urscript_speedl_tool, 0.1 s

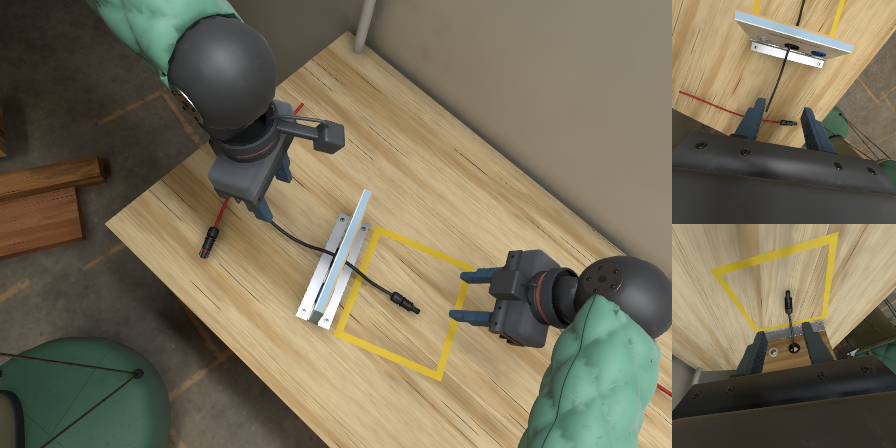R 264 584 113, -41 90 17, -37 0 -93, 48. L -13 509 224, 19 98 -7, -37 0 -93, 50. Camera 717, 12 93 34, 99 -13 0

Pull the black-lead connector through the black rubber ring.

speedl(in_tool([-0.001, 0.002, -0.011, 0.00, 0.00, 0.00]), a=5) # right
rq_move(143) # right
speedl(in_tool([0.003, 0.002, -0.002, 0.00, 0.00, 0.00]), a=5) # left
rq_move(140) # left
